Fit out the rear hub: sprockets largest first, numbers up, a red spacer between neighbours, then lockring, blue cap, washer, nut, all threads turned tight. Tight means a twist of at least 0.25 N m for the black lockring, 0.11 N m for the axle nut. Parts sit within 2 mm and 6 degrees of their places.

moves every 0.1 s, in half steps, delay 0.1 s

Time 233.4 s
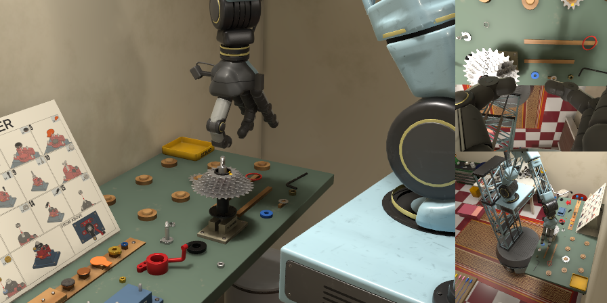C521 R502613557500600501556499583043t500465658i530625657m500531660r470621661e530459482

R523558585503552499500t500500499i500500499m500499499r500504496
R525556585503552499500t500502498i500497503m500496499r500502498
R524556587503550499500t500502500i500501500m500501501r500505496
R525558585502550501500
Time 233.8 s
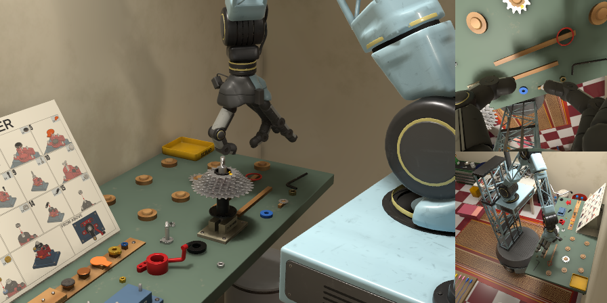C521 R507625575502600501583498555040t500465658i530623657m500529659r470619662e519471497

R524558581502550501500r500505496
R522556569503552499500m500502500r500504496
R515552554503548499500r500502498
R508544532502532501500
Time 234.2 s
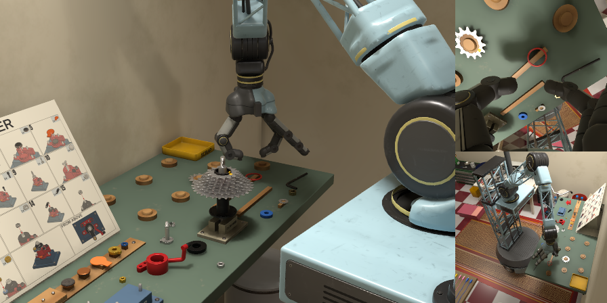C521 R512637593503600500598497520040t500467658i530625657m500530660r470623658e512485511

R505532517502516501500
R502518505
hold
hold
